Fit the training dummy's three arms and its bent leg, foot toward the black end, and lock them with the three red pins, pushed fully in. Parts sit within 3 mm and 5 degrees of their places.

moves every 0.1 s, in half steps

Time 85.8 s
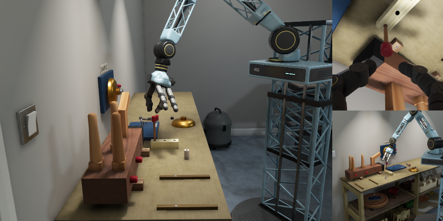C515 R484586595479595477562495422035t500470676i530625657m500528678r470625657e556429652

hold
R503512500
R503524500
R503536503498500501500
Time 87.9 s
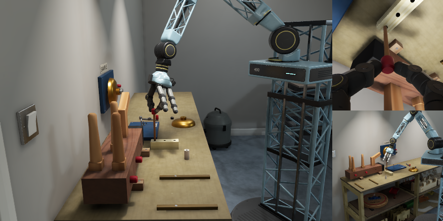C515 R485586596479595477565496424016t500479675i530616664m500519677r470616664e556429653

R507488489510474497500i500492506r500492506
R513496481519464497500t500524489r500492505
R522500474528458500500i500498501r500492505
R529504466534458503500m500463481r500492505
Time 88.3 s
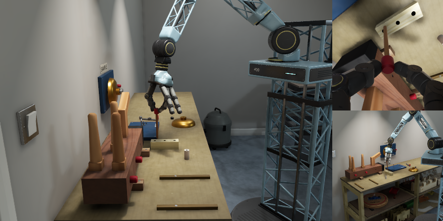C515 R489586592486598488583505445016t500479675i530608670m500519677r470606671e556428648

R530504464535460504500r500492504e507486403
R532506463538460508500i500496502r500494503e506492411
R534510463540460511500e501502421
R534512463539462512500i500495503r500495502e498508429
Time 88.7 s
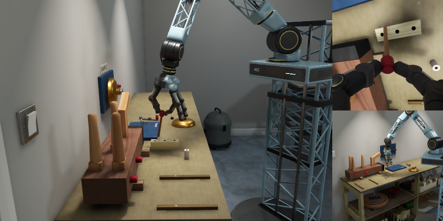C515 R495587584480597510595522476016t500479675i530604672m500519677r470599674e556427630

R533512465537466513500i500495503e499510425
R533514467536466514500e508508410
R533516467537466516500e513510398
R534518466537466519500e515516393
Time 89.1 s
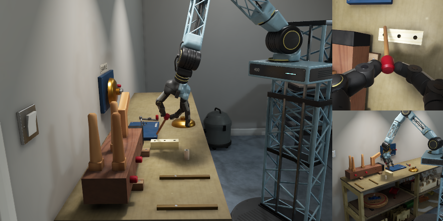C515 R502590578465589528594534508016t500479675i530600674m500519677r470595676e558429612

R535522468538462520500
R534526469538460520500
R534530469538460520500
R532532470536460522500
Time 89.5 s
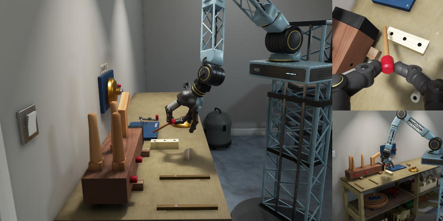C515 R508595571443574537580539545016t500479675i530600674m500519677r470595676e560436589

R529534473535460520500e507562403
R527538473535458520500e507570405
R525542474537458519500e511578404
R523544475537458519500
